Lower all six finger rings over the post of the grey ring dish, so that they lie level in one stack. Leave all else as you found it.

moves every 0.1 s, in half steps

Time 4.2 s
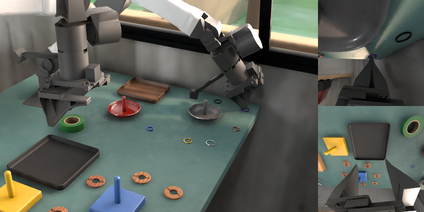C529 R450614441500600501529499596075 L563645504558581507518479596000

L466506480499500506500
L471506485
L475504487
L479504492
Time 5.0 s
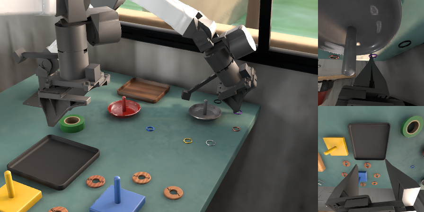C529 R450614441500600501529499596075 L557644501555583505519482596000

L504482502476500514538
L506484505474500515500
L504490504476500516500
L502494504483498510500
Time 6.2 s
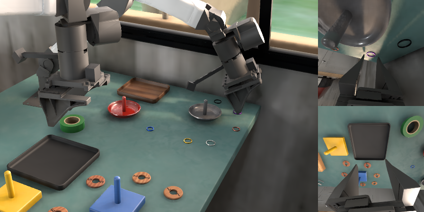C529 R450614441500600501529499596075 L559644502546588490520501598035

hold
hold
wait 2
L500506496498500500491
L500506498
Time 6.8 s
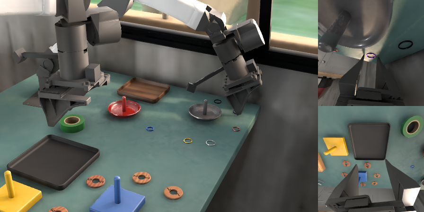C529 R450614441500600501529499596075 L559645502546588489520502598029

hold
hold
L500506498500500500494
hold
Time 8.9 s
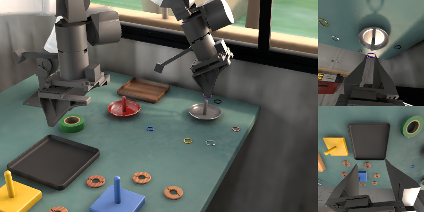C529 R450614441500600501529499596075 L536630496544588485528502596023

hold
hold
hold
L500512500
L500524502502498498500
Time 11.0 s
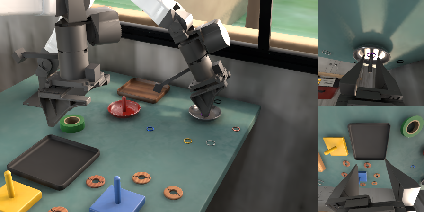C529 R450614441500600501529499596075 L536644496545588486528501596034

hold
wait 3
L500482500
L502460498
L499434490500504500500
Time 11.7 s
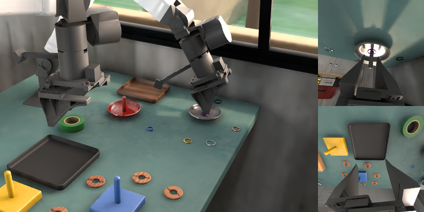C529 R450614441500600501529499596075 L537639496545588486528501596034

L497418476500510500506
L498432441500516500500
L499458409500518500500
L498482387500520500500
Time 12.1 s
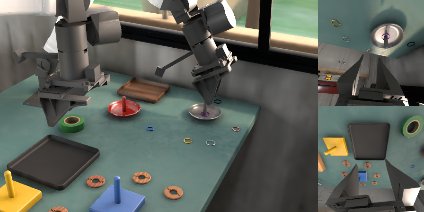C529 R450614441500600501529499596075 L537628484544588481537501593040

L494498383500520502500
L493520395500520502500
L495538413500518502500
L496554443500512500500
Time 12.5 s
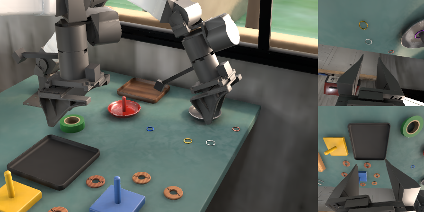C529 R450614441500600501529499596075 L536632465540589476548502588040

L500558466500508500500
L498554482500506500500
L499542490
L500526496
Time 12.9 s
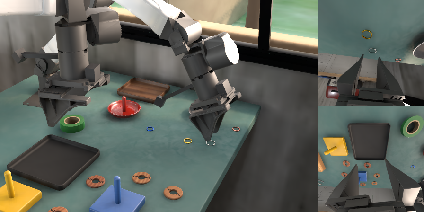C529 R450614441500600501529499596075 L536641462539588475551502586040

hold
hold
hold
L502512498500502500496
L506520499
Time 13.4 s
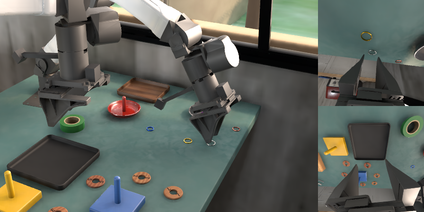C529 R450614441500600501529499596075 L536642462539589475551502586036

L506522499
L504520498
L502514498
hold
L502506498
hold
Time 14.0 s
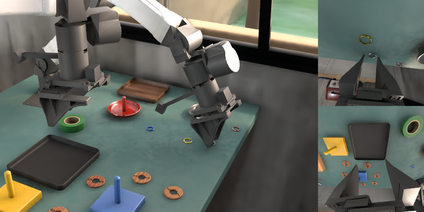C529 R450614441500600501529499596075 L536645462539589475551501586036

L502506498498500500490
hold
L504506498
hold
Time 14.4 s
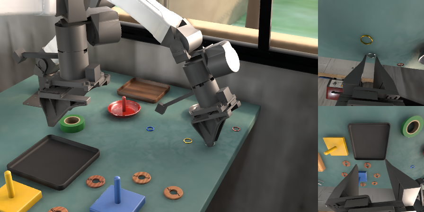C529 R450614441500600501529499596075 L537645462539588474551502586026

L504506500502500498494
hold
L502506502500500500496
hold
hold
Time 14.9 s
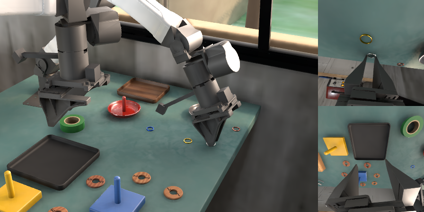C529 R450614441500600501529499596075 L537645462540588474551502586022

hold
L500484502
L502458504
L502428516502496500500
L504410535500488500500
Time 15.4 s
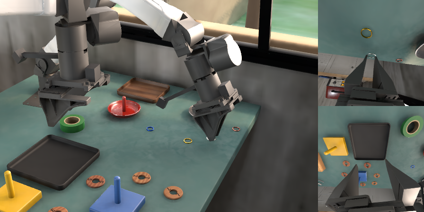C529 R450614441500600501529499596075 L537639463540588475550502586022

L503422569500480498500
L500448600500476500500
L494474614502476500500
L493488610500478500500
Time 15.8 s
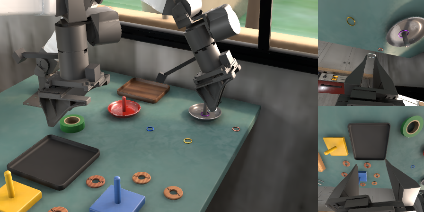C529 R450614441500600501529499596075 L538628478543588481538502592022

L494494598500480500500
L493498582500486500500
L496508556500492500500
L500516534
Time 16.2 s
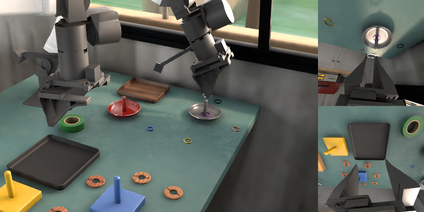C529 R450614441500600501529499596075 L536628494544588485529501596022

L502514516
hold
hold
hold
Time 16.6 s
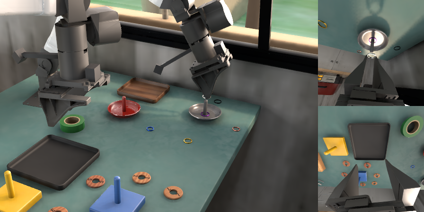C529 R450614441500600501529499596075 L536630496544589486528501596022

L498508498498500500500
L496518496496500502500
L498526498
L500530498496500502500
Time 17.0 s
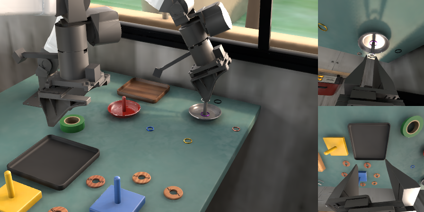C529 R450614441500600501529499596075 L536634496544589485528503596022

L502536498
L502536498498500500500
L502532498
L500528498
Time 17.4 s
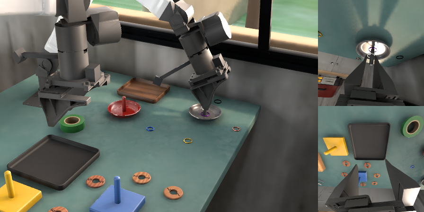C529 R450614441500600501529499596075 L536640496543589484528504596022

L500524498
L500520500
L500514500
hold
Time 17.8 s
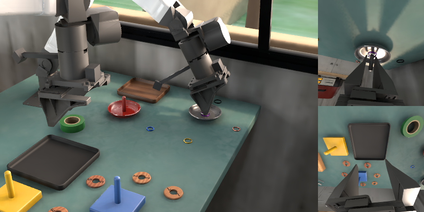C529 R450614441500600501529499596075 L536642496544589484528504596022

hold
hold
L502502500
L502502504498500500512
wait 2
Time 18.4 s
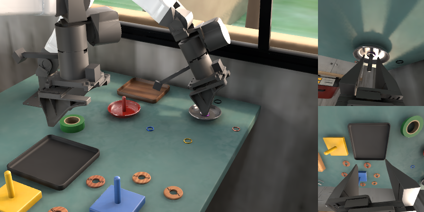C529 R450614441500600501529499596075 L536643496543589484528504596034

hold
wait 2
L504480498500500500500
L504458498500498500500
L502448498502484498500
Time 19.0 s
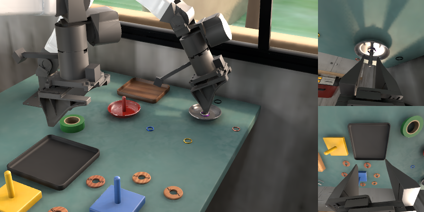C529 R450614441500600501529499596075 L536638496544589484527504596034

L500448502502470496504
L501452508505460494500
L503456514505458494500
L508468523504458496500
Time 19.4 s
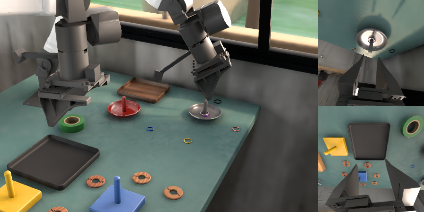C529 R450614441500600501529499596075 L537630498548587498503501600038

L513478531504458496500
L515488532505458494500
L514496536505458494500
L515500534504458496500
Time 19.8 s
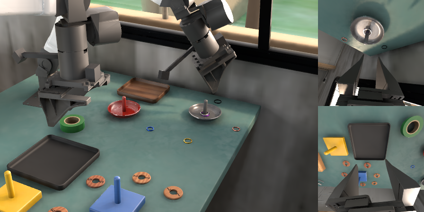C529 R450614441500600501529499596075 L540628504550586513477499597038

L515500534504458496500
L513502531506458497500
L511506533506458497500
L513508533506456497500
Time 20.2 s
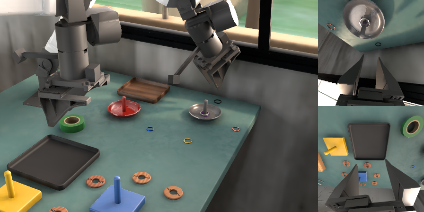C529 R450614441500600501529499596075 L542629510546584529452497588038

L513512531505456494500
L513514530505458494500
L513518528505458494500
L513522528506458497500
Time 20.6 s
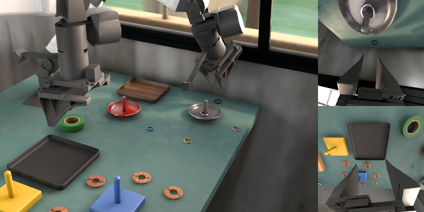C529 R450614441500600501529499596075 L545631515540581543430496571038

L511528525506458497500
L510536523506458497500
L508542519505460494500
L505542513504468496500
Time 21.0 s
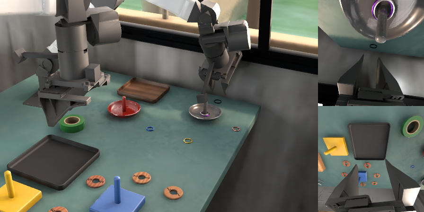C529 R450614441500600501529499596075 L547638518529579554414496551038

L501538508502480498500
L499524506
L500512504
hold
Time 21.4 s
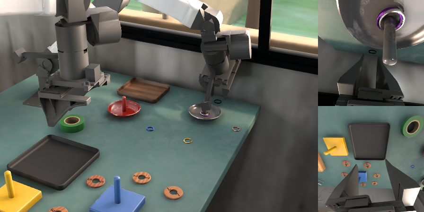C529 R450614441500600501529499596075 L546641519526579556412496546038

hold
L499510506502498498496
L499518508504496498500
L501518506
L504514504
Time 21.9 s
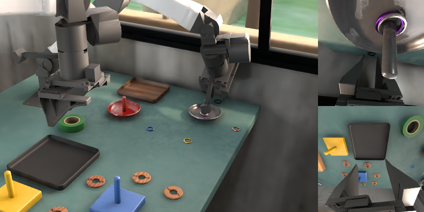C529 R450614441500600501529499596075 L546643519526578557411496545034

hold
hold
hold
L500504504500500500490
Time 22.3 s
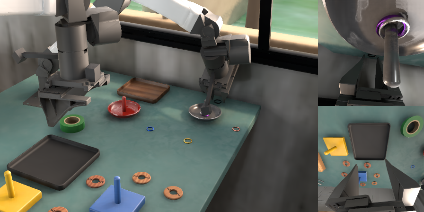C529 R450614441500600501529499596075 L546644519526578557411496545034

L500504502
hold
hold
L500502502500498500494
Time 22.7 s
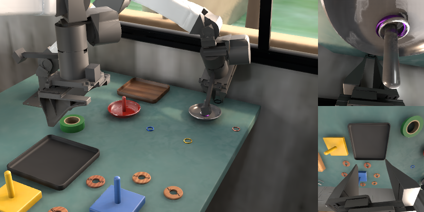C529 R450614441500600501529499596075 L546644519526578557411496545021

hold
hold
L500502502500500500500
L500502502500500500495
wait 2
L500480502
L500458502500502500500
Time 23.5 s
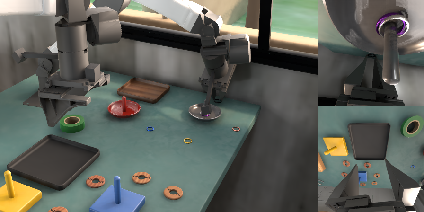C529 R450614441500600501529499596075 L546643520526578557411496545021

L498446500500514500500
L496448496500528500500
L495456489498538500500
L494466483498540500500
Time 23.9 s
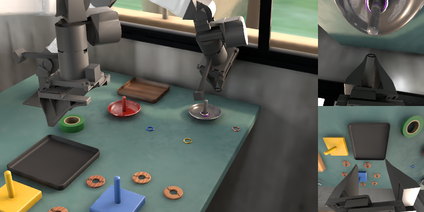C529 R450614441500600501529499596075 L546634518536578551420497560021

L492472479498542500500
L490476477498542500500
L489480475498544500500
L489484473498544500500
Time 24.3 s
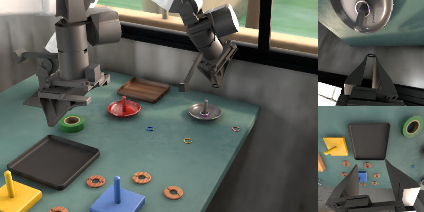C529 R450614441500600501529499596075 L544630514548578539439497579021

L489486473498544500500
L491488473498542500500
L491490473498542500500
L491490471498544500500
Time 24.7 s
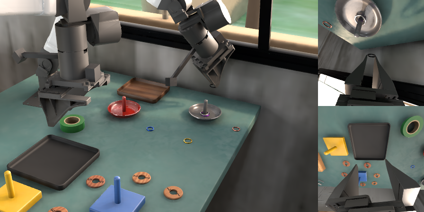C529 R450614441500600501529499596075 L542628509556579524463498593021

L491490471498544500500
L491492469498544500500
L489494469498544500500
L487496469498544498500
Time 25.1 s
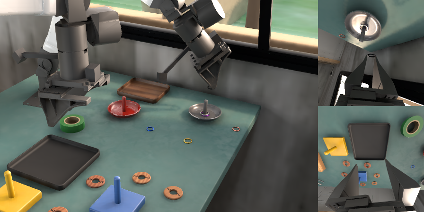C529 R450614441500600501529499596075 L540627504560580507490499599021

L485498468498542498500
L485500466496542500500
L484500464496544500500
L484502464498542498500
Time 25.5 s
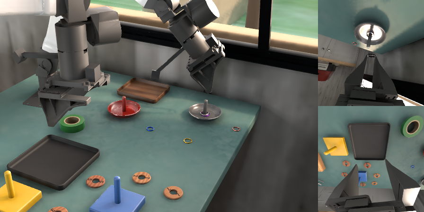C529 R450614441500600501529499596075 L537628498560580489516501599021

L490510477498532498500
L497520490500522498500
L499518494
hold
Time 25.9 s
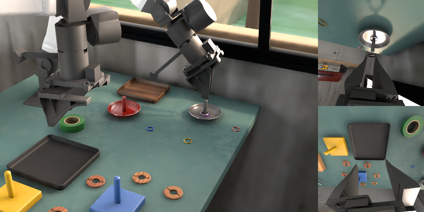C529 R450614441500600501529499596075 L536630496559579482528501596021

hold
L502502500
L502504500
L504512502
L506522505498500500500
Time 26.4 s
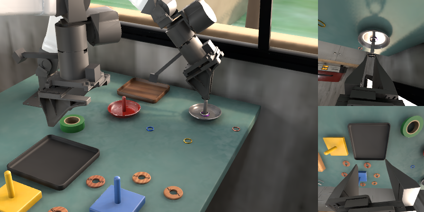C529 R450614441500600501529499596075 L536632496559579482528501596021

L504530502498500502500
L502532500
L502530498
L502528500
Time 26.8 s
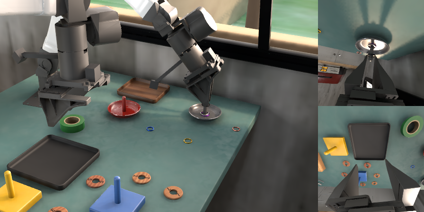C529 R450614441500600501529499596075 L536637497558579481528502596021

L502526500
L502524500
L504520500
L502516500
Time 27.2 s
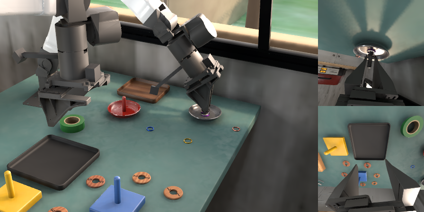C529 R450614441500600501529499596075 L536641497558579482528502596021

hold
hold
hold
L500504496
L501504494500500500511
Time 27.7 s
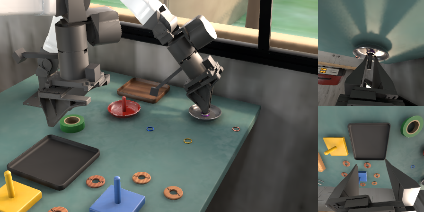C529 R450614441500600501529499596075 L536642496558579481528502596021

hold
hold
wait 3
L502482498
L500460496500500500500
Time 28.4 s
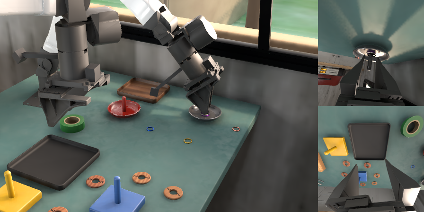C529 R450614441500600501529499596075 L536641496558579481528502596032

L493436487500506502500
L485424470502512504505
L470440439505518509500
L459464411507522511500
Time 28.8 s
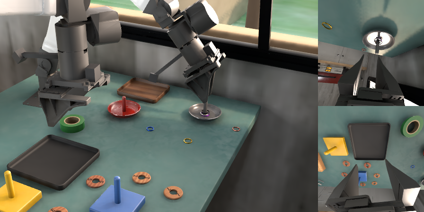C529 R450614441500600501529499596075 L534630490555581479534502594037

L452486397507524513500
L453504395507522513500
L456524405507520513500
L464540420505518511500
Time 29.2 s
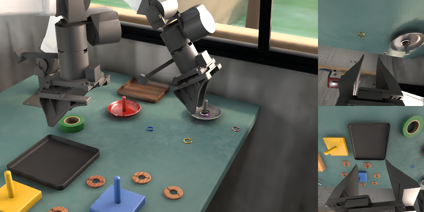C529 R450614441500600501529499596075 L526629471545586474548501588037

L478552445505514509500
L487558467503510506500
L495552485502506504500
L499542494
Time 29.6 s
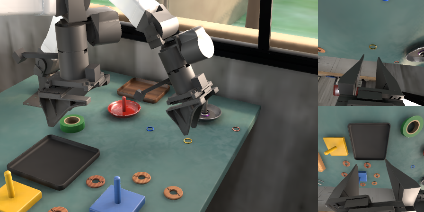C529 R450614441500600501529499596075 L523639464539588473554501584037

L500526498
hold
L500506498
hold
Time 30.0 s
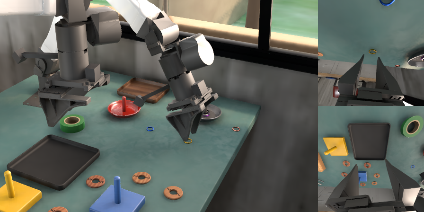C529 R450615441500600501529499596075 L523642464539588473554501584037

L500504500500502500496
L502508502
L502514502500502502500
L502518502
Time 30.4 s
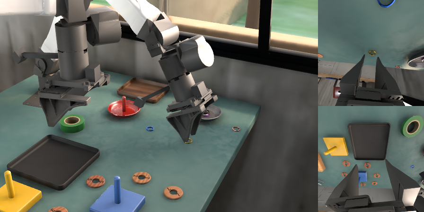C529 R450614441500600501529499596075 L523643464538589473555502584033

L502516502
L502512500
hold
hold
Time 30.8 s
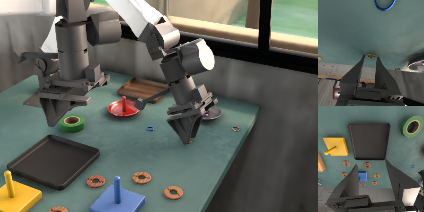C529 R450614441500600501529499596075 L523645465538589473555502584033

L500504498498500500490
L500502498
hold
hold
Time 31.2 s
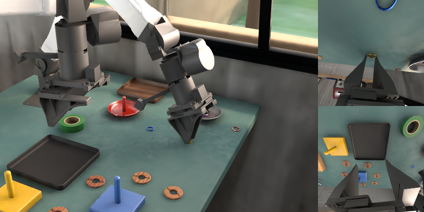C529 R450614441500600501529499596075 L523645464538589473555502584023

L502502500500500500494
hold
L500502500500500500495
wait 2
L500480500
L502454502
